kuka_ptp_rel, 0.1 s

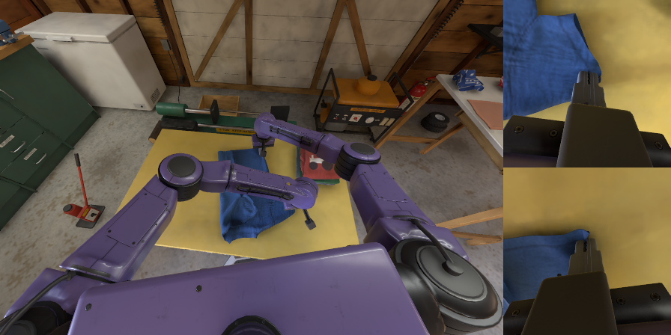R joints 70 22 93 63 -86 -86 69, 619 -130 16, 13 -1 -99, 0 -100 1, 2. L joints 79 -19 69 80 -85 -79 127, 324 -210 17, 14 -11 -98, -1 -99 11, 1. Torso joints 780. Base. Head -8 58. Camera 118 -10 682, 53 -7 -85, -14 -99 0

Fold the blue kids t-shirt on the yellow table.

R: GRIP(4.6)
L: PTP_REL {A1 -0.01, A2 -0.04, A3 -0.01, A4 -0.07, A5 0.02, A6 0.00, A7 -0.03}
L: GRIP(5.7)
